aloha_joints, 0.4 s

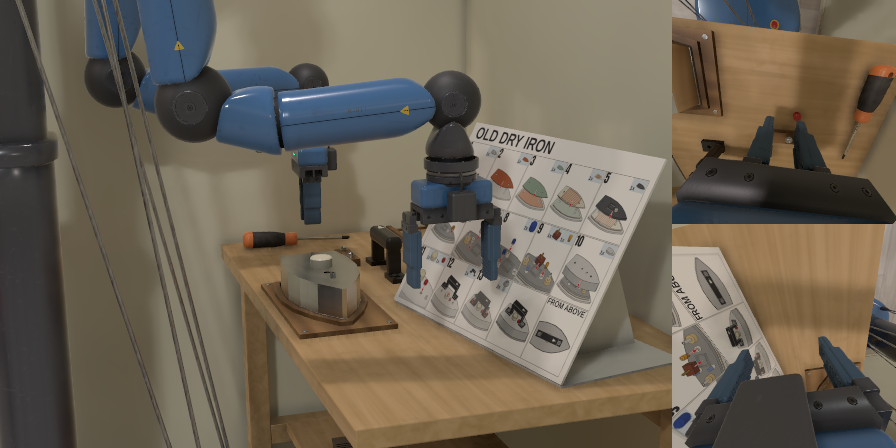R joints 14 -1 97 0 -95 76, 420 -300 912, 0 1 -100, -100 0 0, 94. L joints 3 -12 103 0 -91 -8, 360 228 888, 0 -1 -100, 8 100 -1, 29. Torso joints 841. Base. Camera -77 -1615 1296, 25 94 -22, 97 -26 -3
[0.051, -0.203, 1.791, 0.006, -1.592, -0.133, 0.31, 0.248, -0.020, 1.687, 0.007, -1.664, 1.322, 1.00, 0.841, 0.000, 0.000, 0.000]

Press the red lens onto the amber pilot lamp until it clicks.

[0.131, -0.154, 1.621, 0.002, -1.470, 0.000, 0.31, 0.248, -0.020, 1.686, 0.007, -1.663, 1.322, 1.00, 0.841, 0.000, 0.000, 0.000]
